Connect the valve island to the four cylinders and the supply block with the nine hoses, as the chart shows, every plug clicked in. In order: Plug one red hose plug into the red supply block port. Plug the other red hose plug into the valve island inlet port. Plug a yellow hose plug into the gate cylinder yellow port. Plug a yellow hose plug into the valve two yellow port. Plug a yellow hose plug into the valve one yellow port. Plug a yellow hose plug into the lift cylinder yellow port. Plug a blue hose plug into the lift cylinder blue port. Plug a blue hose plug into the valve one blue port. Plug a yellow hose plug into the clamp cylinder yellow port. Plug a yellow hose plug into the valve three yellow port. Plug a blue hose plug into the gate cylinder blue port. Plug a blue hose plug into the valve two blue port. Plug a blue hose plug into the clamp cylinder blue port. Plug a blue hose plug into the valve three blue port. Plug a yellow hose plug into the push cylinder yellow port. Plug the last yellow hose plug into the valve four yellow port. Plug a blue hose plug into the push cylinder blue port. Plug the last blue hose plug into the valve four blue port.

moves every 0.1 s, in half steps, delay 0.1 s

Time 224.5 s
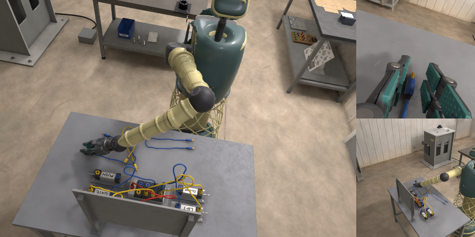C552 R409809428418555514516500599029e548701434

R500512500
R500508500
hold
hold
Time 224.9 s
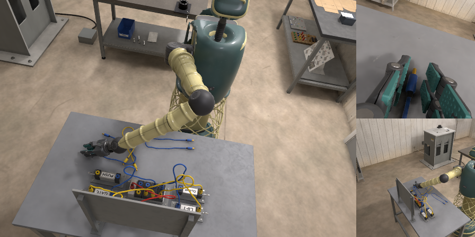C552 R409812428418555513516500599029e548704434

hold
R502502501500500500490
R502502501500500500490
R500502500501500498490
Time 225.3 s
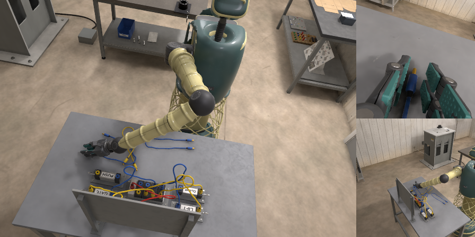C552 R409812428418555513516500599025e548704434

R500502500501500498489
hold
hold
hold
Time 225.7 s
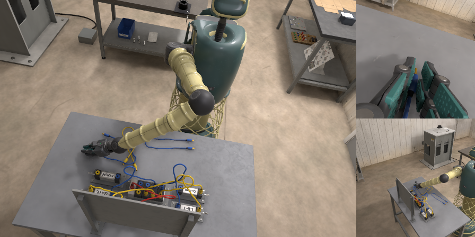C552 R409812427418555513516500599014e548703434

hold
R502474501
R503444499
R510416498
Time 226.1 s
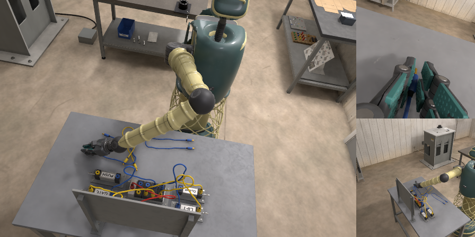C552 R409806427418556513516500599014e548697436

R518400500
R523392498500500500500
R527390496e519400556
R530390497e518400563
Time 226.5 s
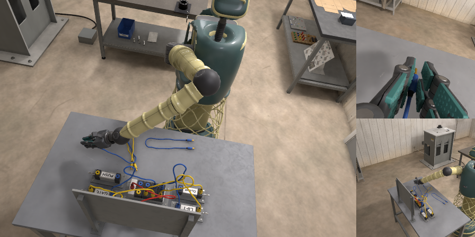C552 R414784427418556513516500599014e551676446

R532392498e499386573
R530390497e474372588
R528390498e459372598
R526390497e465388601
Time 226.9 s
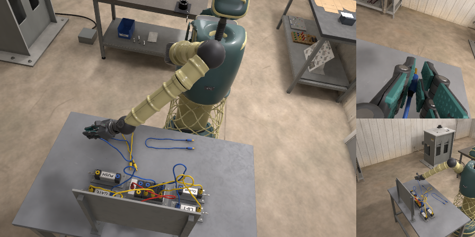C552 R421760427418555513516500599014e548650464

R525388495e465400601
R523386494500500500500e469414596
R517386497
R512388499
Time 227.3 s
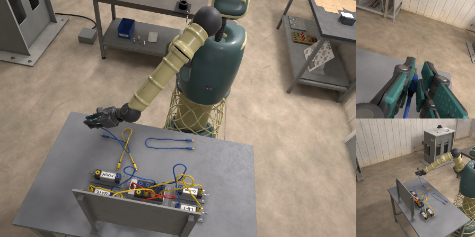C552 R426735426418556513516500599014e543632485

R510388498
R510388498
R508386497
R507388499
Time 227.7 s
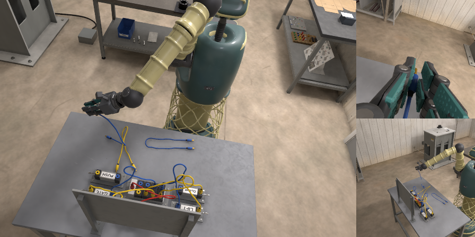C552 R428711426418556513516500599014e542622501

R510390498
R510402498
R507418499
R503440499
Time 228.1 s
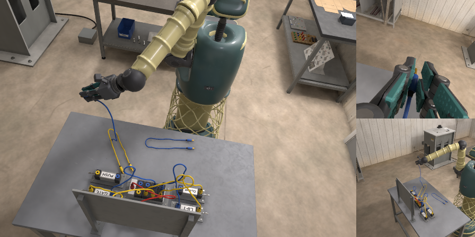C552 R430691426418556513516500599014e542618510

R503458499
R503478499
R503490499
hold
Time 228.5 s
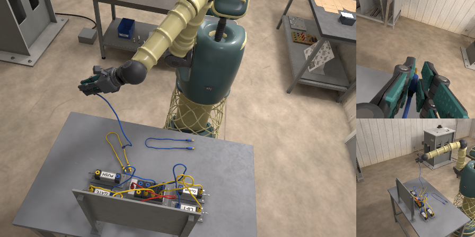C552 R430683426418556513516500599014e541617514

hold
hold
hold
hold
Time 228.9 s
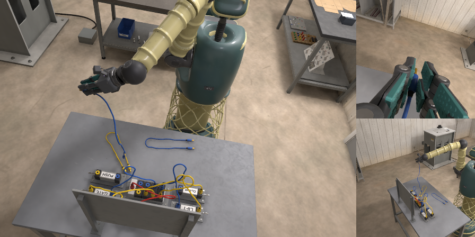C552 R430683426418556513516500599014e541617514

hold
hold
hold
hold
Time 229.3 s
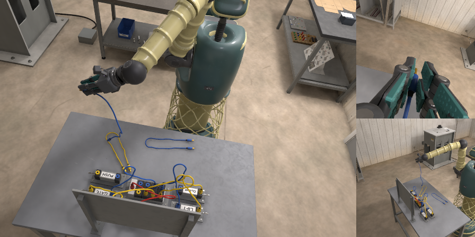C552 R430683426418556513516500599014e541617514

hold
hold
hold
hold
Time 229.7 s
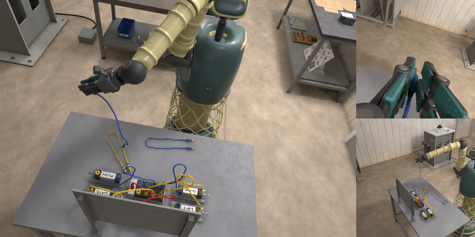C552 R430683426418556513516500599014e541617514

hold
hold
hold
hold
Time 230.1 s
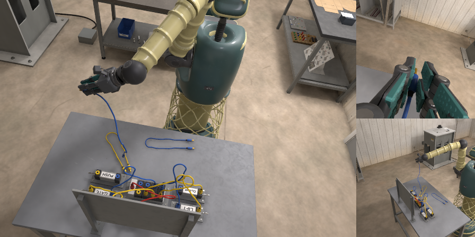C552 R430683426418556513516500599014e541617514

hold
hold
hold
hold
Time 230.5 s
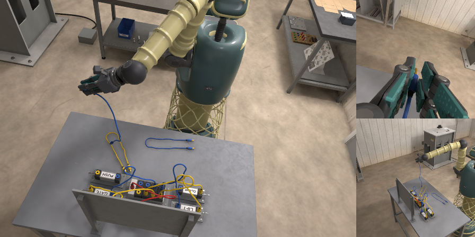C552 R430683426418556513516500599014e541617514

hold
hold
hold
hold
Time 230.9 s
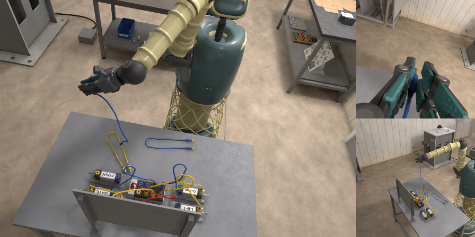C552 R430683426418556513516500599014e541617514

hold
hold
hold
hold
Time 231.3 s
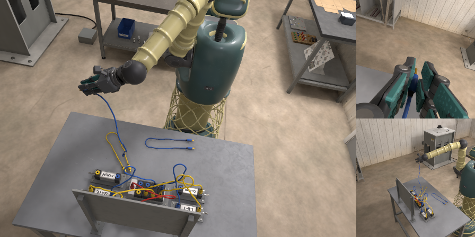C552 R430683426418556513516500599014e541617514

hold
hold
hold
hold
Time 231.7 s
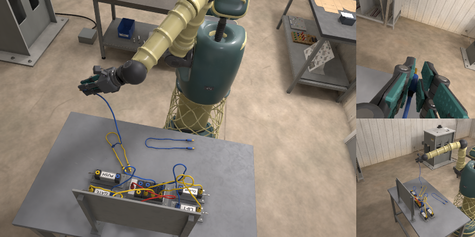C552 R430683426418556513516500599014e541617514

hold
hold
hold
hold
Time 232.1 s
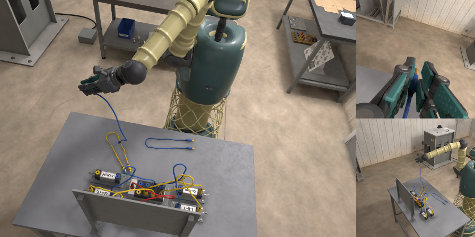C552 R430683426418556513516500599014e541617514

hold
hold
hold
hold
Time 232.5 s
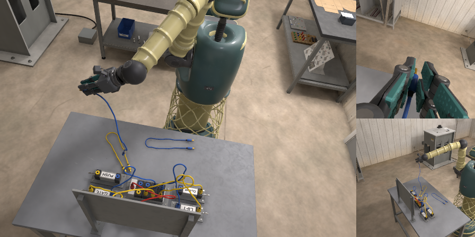C552 R430683426418556513516500599014e541617514

hold
hold
hold
hold
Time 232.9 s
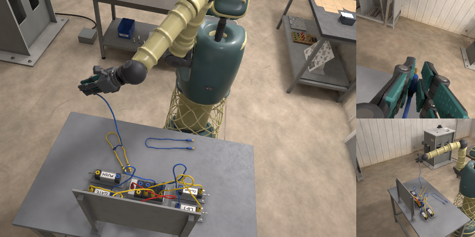C552 R430683426418556513516500599014e541617514

hold
hold
hold
hold
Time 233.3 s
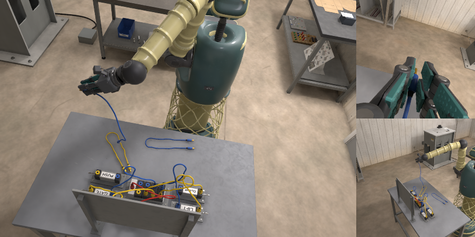C552 R430683426418556513516500599014e541617514

hold
hold
hold
hold
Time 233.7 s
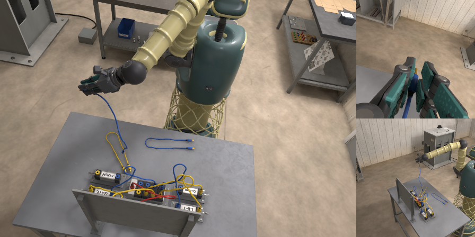C552 R430683426418556513516500599014e541617514

hold
hold
hold
hold
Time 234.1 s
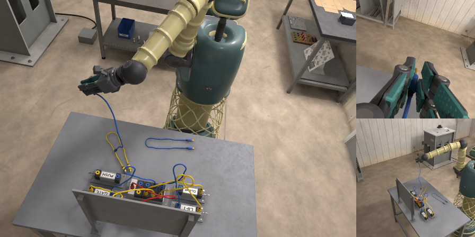C552 R430683426418556513516500599014e541617514

hold
hold
hold
hold
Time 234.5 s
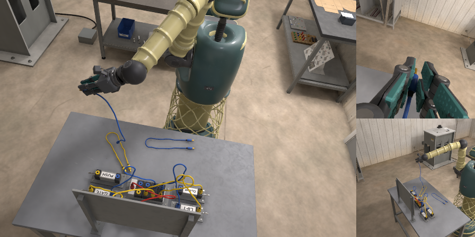C552 R430683426418556513516500599014e541617514

hold
hold
hold
hold
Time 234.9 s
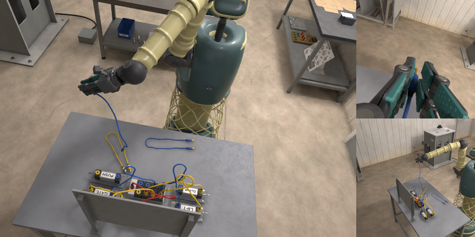C552 R430683426418556513516500599014e541617514

hold
hold
hold
hold
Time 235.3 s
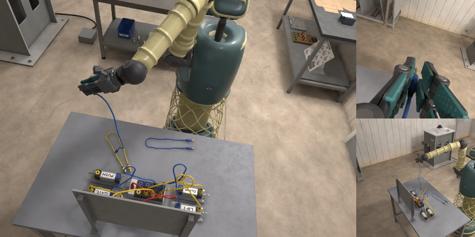C552 R430683426418556513516500599014e541617514

hold
hold
hold
hold
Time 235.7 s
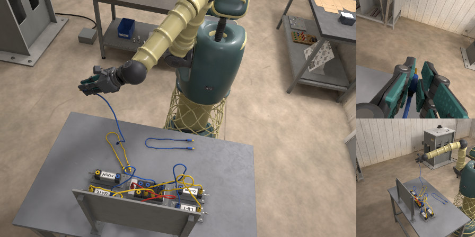C552 R430683426418556513516500599014e541617514

hold
hold
hold
hold
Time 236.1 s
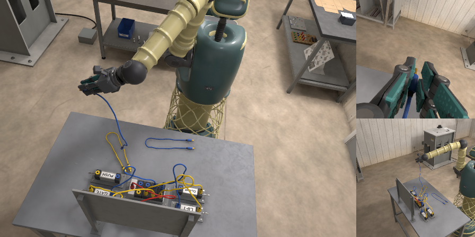C552 R430683426418556513516500599014e541617514

hold
hold
hold
hold
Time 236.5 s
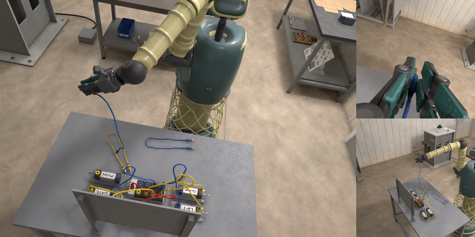C552 R430683426418556513516500599014e541617514

hold
hold
hold
hold
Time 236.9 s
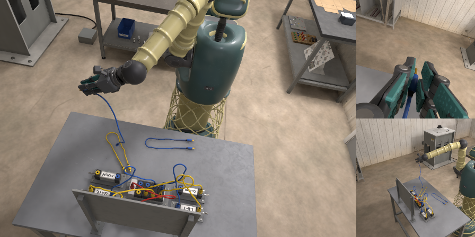C552 R430683426418556513516500599014e541617514

hold
hold
hold
hold
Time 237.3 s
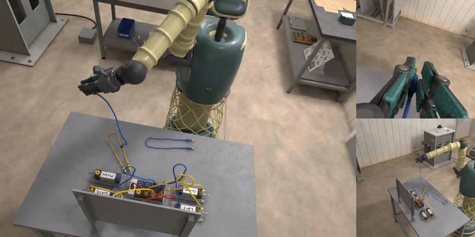C552 R430683426418556513516500599014e541617514

hold
hold
hold
hold
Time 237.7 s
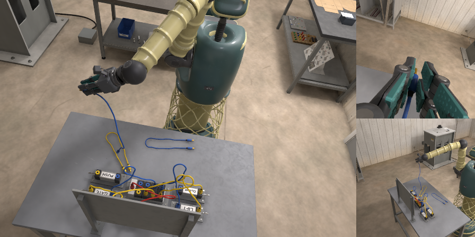C552 R430683426418556513516500599014e541617514

hold
hold
hold
hold
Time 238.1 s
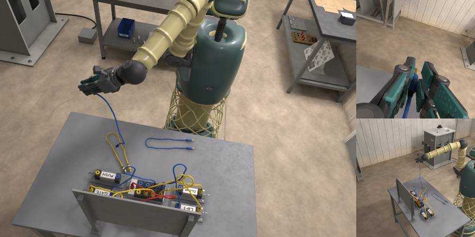C552 R430683426418556513516500599014e541617514

hold
hold
hold
hold
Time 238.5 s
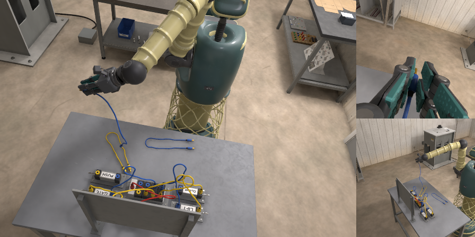C552 R430683426418556513516500599014e541617514

hold
hold
hold
hold
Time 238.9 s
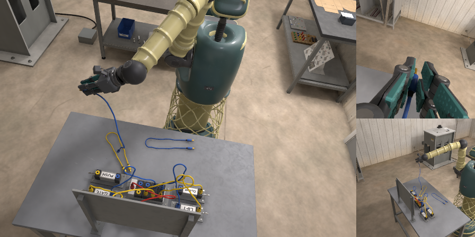C552 R430683426418556513516500599014e541617514

hold
hold
hold
hold
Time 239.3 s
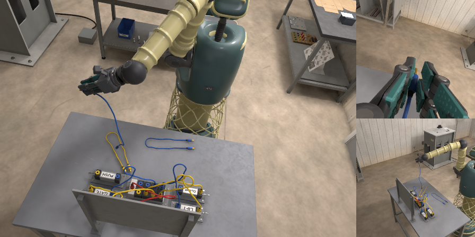C552 R430683426418556513516500599014e541617514

hold
hold
hold
hold
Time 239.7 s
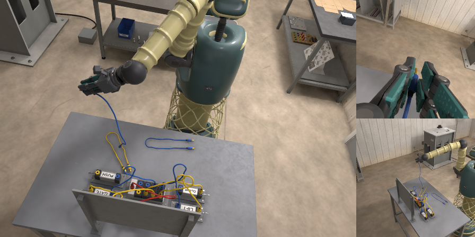C552 R430683426418556513516500599014e541617514

hold
hold
hold
hold
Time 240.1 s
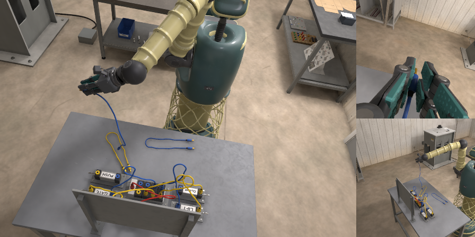C552 R430683426418556513516500599014e541617514

hold
hold
hold
hold
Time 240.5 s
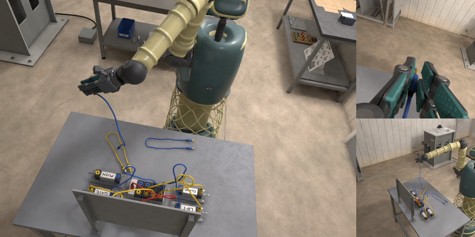C552 R430683426418556513516500599014e541617514

hold
hold
R531496509
R564492519500504500500
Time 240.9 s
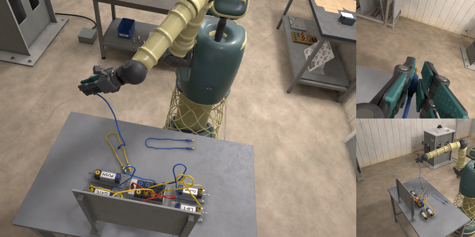C552 R432684426418556513516500599014e543617515

R597486529500516500500e561506522
R619486531501528498500e534500526
R625488532501538498500e491488531
R623492535501544498500e476488521
